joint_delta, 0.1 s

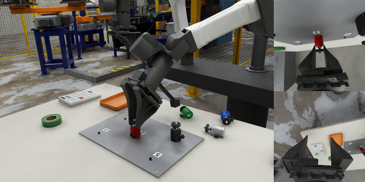R joints -10 12 89 74 90 1, 357 -351 181, 7 -1 -100, 19 98 1, 75. L joints 33 62 51 23 116 23, 627 5 48, 77 3 -64, -3 100 2, 26. Camera 973 472 354, -57 -75 -34, -78 62 -5

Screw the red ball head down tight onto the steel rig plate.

L460445614393308317490
